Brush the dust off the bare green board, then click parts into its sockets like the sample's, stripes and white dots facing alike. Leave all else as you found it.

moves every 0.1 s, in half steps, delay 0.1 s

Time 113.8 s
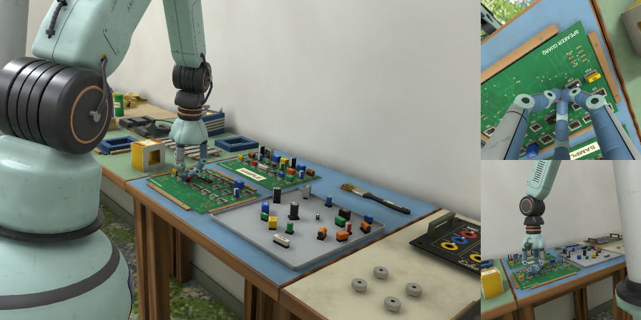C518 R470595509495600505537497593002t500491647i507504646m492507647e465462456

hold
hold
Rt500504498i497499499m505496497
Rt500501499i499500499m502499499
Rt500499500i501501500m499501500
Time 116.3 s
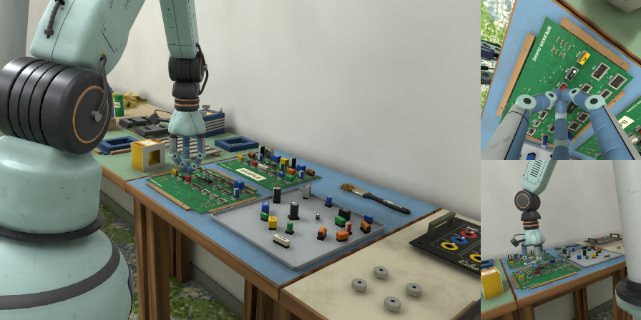C518 R470590507500600500579500562000t500493647i507504647m494504647e463460454

Rt500504498
Rm505497497
R500502500
R498506500500498500500
R498512500
R500514500
R500514500
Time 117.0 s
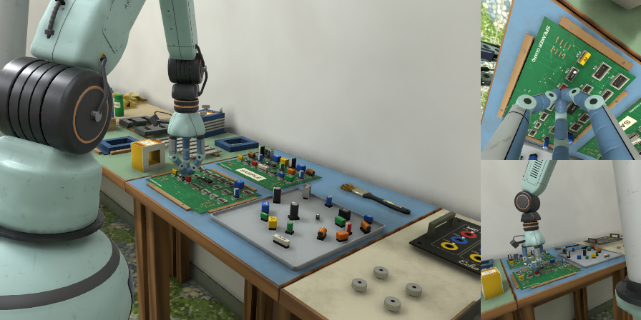C518 R470592507500600500578500562000t500493647i507504647m493504647e463461455

R500514500
R500520498t500504498
R500526498i496498498
R500532498
R500534498498500502500t500504498m504499499
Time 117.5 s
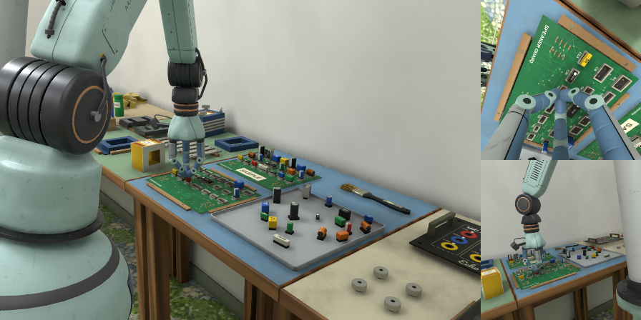C518 R470593507500600501578499562000t500492647i506502645m494502645e463462456

R498536498
Ri497500500m503499500
R497534496
Ri498500500
Rm502500500
R497532496t500504498i499500501
R497520496t500501498i501502501m499501501
R499502496t500496499i506504503m494504503
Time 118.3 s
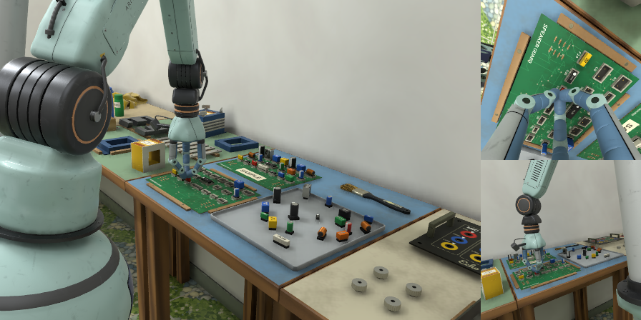C518 R470594507500600501578499562000t500491647i506502643m494502643e463462456

R507478493498504500500t500493499i509505503m491505503
R520456486500508500500t500491500i511507503m489506503
R544452472500518500500t500489500i511507501m489506501
R566464458498530500500t500493500i507504500m493504500
R580480449498536500500m497502500
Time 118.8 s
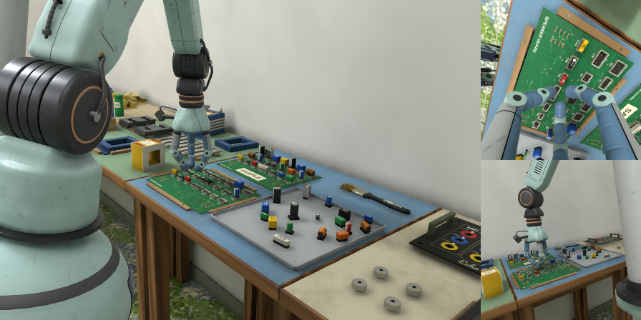C518 R477586503500600501584500554025t500480646i518510647m482509646e465456447

R586494446500538500500i501501500
R586500444500538500500
R588500444498540500500i499500500m501500500
R588500444498540498500
R588500444500540498500t500501500
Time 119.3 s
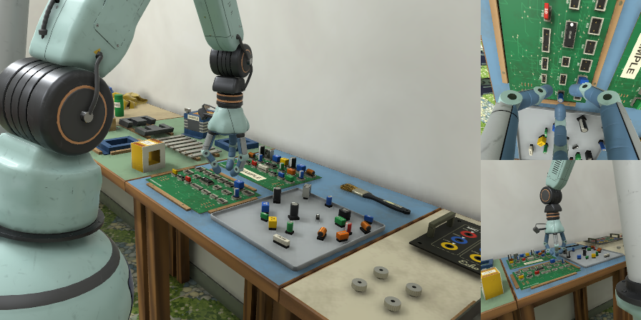C518 R500584488499600500598501520028t500478646i520511646m481510646e474455439

R589500443500540498500i499500500m501500500
R588502444498540498500
R586502444498538498500
R588500446500538498500
R588502444500540500500
